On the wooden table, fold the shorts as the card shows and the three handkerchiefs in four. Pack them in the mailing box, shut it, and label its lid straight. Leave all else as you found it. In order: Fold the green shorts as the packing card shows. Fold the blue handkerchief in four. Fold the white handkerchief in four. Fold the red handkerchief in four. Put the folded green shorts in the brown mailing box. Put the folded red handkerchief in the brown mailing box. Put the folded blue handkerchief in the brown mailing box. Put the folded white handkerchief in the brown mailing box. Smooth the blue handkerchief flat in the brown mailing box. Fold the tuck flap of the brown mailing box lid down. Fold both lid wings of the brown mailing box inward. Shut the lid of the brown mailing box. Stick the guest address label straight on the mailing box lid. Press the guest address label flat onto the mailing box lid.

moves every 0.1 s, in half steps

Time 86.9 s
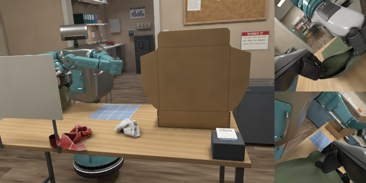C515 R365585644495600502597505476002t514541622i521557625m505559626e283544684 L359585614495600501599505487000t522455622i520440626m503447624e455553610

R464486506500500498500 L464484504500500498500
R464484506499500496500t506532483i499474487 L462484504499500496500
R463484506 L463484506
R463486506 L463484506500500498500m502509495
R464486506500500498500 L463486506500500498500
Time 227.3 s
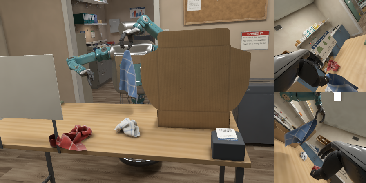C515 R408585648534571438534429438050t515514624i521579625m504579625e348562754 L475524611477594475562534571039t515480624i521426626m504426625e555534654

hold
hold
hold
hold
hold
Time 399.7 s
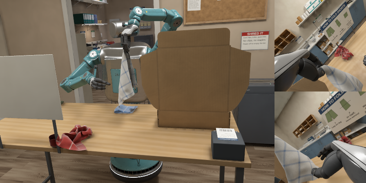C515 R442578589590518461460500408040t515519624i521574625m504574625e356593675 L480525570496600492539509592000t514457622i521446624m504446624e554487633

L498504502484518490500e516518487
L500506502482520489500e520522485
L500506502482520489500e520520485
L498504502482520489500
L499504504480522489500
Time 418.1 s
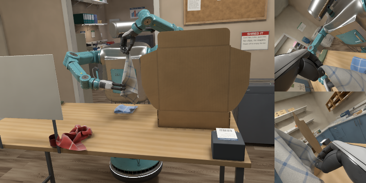C515 R470577572588526539541500409000t516540623i521555625m504556624e382541631 L477529582475597496576517438000t514458622i521446624m504446624e554513609

R490492504500510502500 L510506498517476505500
R488492504501510504500 L510506498517476505500
R490492504499510504500 L510504498517476505500
R490492502498510502500 L510506498517476505500
R490492504500510502500 L510506498515476506500
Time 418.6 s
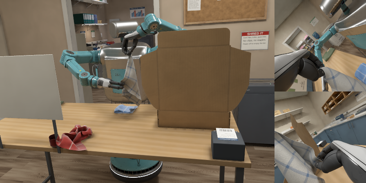C515 R467575572591528532533501405000t516540623i521555625m504556624e376538634 L480530582471596504586528457000t514458622i521446624m504446624e561517611

R490492504500510502500 L510506498515476506500
R493494505500510502500 L510504498517476505500
R493494505500510502500 L510506498517476505500
R492494503500510502500 L510508498517478505500
R492492503500512502500 L510506498517478505500
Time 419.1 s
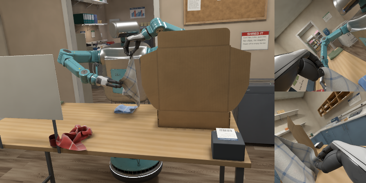C515 R465573573593530522522502403000t516540623i521555625m504556624e371536637 L482532582464592512591538484000t514458622i521446624m504446624e569520615

R493494505498512502500 L510506498517476505500
R493494505498510502500 L510506498517476505500
R493494505500510502500 L510506500515476506500
R492492503500510502500 L510506500515476506500
R493492505500510502500 L510508498517476505500
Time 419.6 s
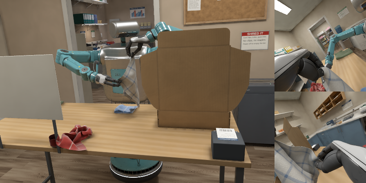C515 R463571574594532512512502401000t516540623i521555625m504556624e367537640 L484534582456588516590543511000t514458622i521446624m504446624e576523620

R495494505500510502500 L510506498517476505500
R495494505500510502500 L510506498517476505500
R495494505500510502500 L510506500517478505500
R495494509500510502500 L510508500517478505500
R495492509500510502500 L510506500517476505500
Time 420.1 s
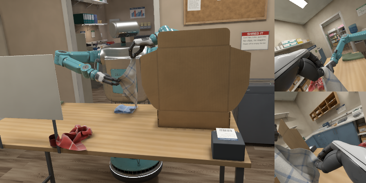C515 R462570575594534503503502400000t516540623i521555625m504556624e363538643 L487535582448583520582543537000t514458622i521446624m504446624e582526625

R495490509498510502500 L510508500517476505500
R495492509498510502500 L510506500515476506500
R495492509500510502500 L510506500517476505500
R495492509500510502500 L510506500517476505500
R495492509500510502500 L510508500517478503500
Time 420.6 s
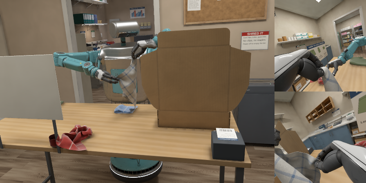C515 R460567577593536494493502400000t516540623i521555625m504556624e359540646 L489537582439577520569539560000t514458622i521446624m504446624e587529631

R495492509500510502500 L508508501517478503500
R495492509500510502500 L508506501517476505500
R497492509500512502500 L510506500515476506500
R497492509498512502500 L510506500515476506500
R495492509500510502500 L510506500517476505500
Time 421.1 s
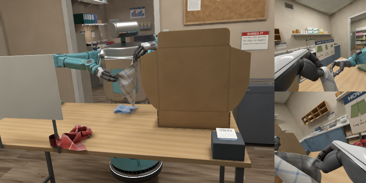C515 R459565579592538486484501401000t516540623i521555625m504556624e358542647 L491538582432572517554533577000t514458622i521446624m504446624e591531636

R496492511500510502500 L510508500517476505500
R498492512500510502500 L508508501517476505500
R498492512500510502500 L508506501517476505500
R496490511498510502500 L510506500517476503500
R496490511498510502500 L510506500517476503500
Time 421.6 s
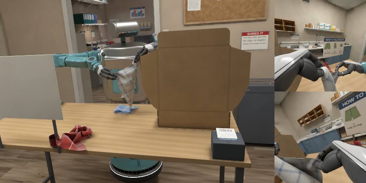C515 R458563582589539476474501404000t516540623i521555625m504556624e357542648 L493540582425566511532521593000t514458622i521446624m504446624e594534640

R496492511500510502500 L509508503517478505500
R496492511501510504500 L509508503517478505500
R496492511501510504500 L510506500517476505500
R498492511500510502500 L510506500517476505500
R498492511500510502500 L508506501517476505500
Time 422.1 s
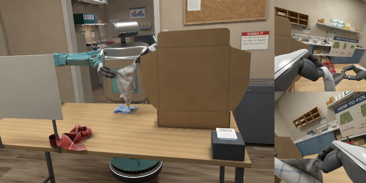C515 R457561584585542468465500406000t516540623i521555625m504556624e357541648 L496542582420560504510507599000t514458622i521446624m504446624e595537642

R498492511500510502500 L506508501517478503500
L504504501511486502500
R500498502
hold
hold
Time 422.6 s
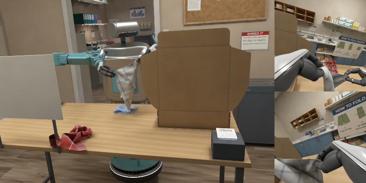C515 R456560585584542465461500408000t516540623i521555625m504556624e357540647 L496542582419559501502501600000t514458622i521446624m504446624e595538643

hold
hold
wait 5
L502500500
hold
L504500499500498500500
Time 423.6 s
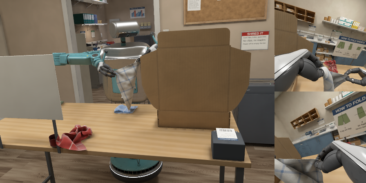C515 R456560585584542465462500408000t516540623i521555625m504556624e357540647 L497542582419559501502501600000t514458622i521446624m504446624e596538643

L506500499
L506500499500498500500
L508500497500496500500
L510500496
L510498498500498502500
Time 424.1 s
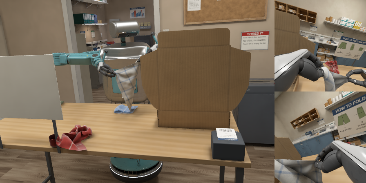C515 R456560585584542465462500408000t516540623i521555625m504556624e357540647 L499542582419559499499501600000t514458622i521446624m504446624e596539643

Re498500500 L510498498500496502500e504502510
L512500496e502500512
L510500496500498500500e503502508
R500500500500502500500 L510502496500498502500e501510504
R500500500 L510500498500496502500e502512502
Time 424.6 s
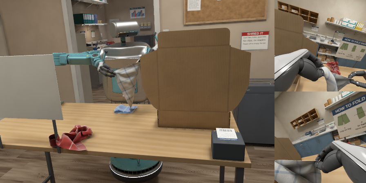C515 R456560585583542465461500408000t516540623i521555625m504556624e357540647 L501542581418557497497500600000t514458622i521446624m504446624e597541645

Re501508496 L508500499e502510502
L504502499502498502500e500508500
Le502508500
L502500500500500502500
L500500502
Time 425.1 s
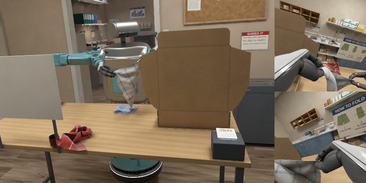C515 R456560585583542465461500408000t516540623i521555625m504556624e357541647 L502542581417556497495500600000t514458622i521446624m504446624e597544645

L498500500500502502500e500498500
Re498498502 L494500501e497508492
Re500500500 L494500501e496512488
L490500502500502500500e495512485
L486500502500504500500e495508483
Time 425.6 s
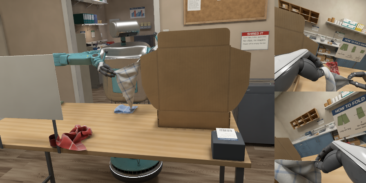C515 R456560585583542464461500408000t516540623i521555625m504556624e358541647 L501542581417556498497499600000t514458622i521446624m504446624e597545644

Re500500498 L488498504500504498500e496502488
L492500503500504498500e496500488
L492498501e498498490
L490500502500502498500e498496490
L490500504500502498500e498494490
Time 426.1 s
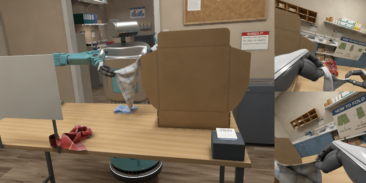C515 R456560585583542464461500408000t516540623i521555625m504556624e358541647 L498542582418557500500500600000t514458622i521446624m504446624e595545641

L492500503500502498500e499496492
L494500501500502498500e499496492
L496500501500502498500e499496494
L496500501500502498500e499498494
L496500501e499500494
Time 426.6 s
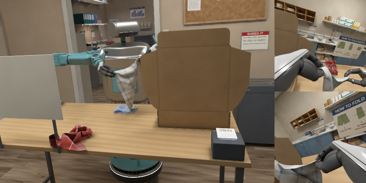C515 R456560585583542464461500408000t516540623i521555625m504556624e358541647 L497542582419558501502500600000t514458622i521446624m504446624e595545640

Le499500496
hold
hold
hold
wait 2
R486496502504496510500 L490500500498504490500
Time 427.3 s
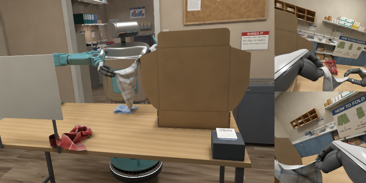C515 R456560585583542464461500408000t516540623i521555625m504556624e358541647 L496542582419559502502500600000t514458622i521446624m504446624e595545639

R474492502507492519500 L480502499499508482500
R466488504510492523500 L473502496499510480500e472492450
R468488503510492525500 L475504496499510480500
R468488505510492525500 L475504498498510478500
R468488505510492523500 L475504496498510478500
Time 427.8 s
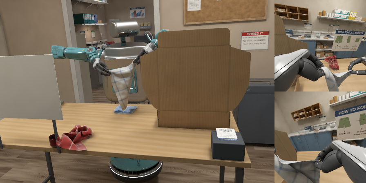C515 R449558587575561474468500405000t516540623i521555625m504556624e354528654 L491544582431572507510500599000t514458622i521446624m504446624e587543627

R468488503510492523500 L473504496499510480500
R468488503510490523500e502456522 L475504496499510480500
R470488503510490523500 L475504498498510478500
R470490505510492525500 L475502498499510480500
R468490505510492525500 L473504496499510480500
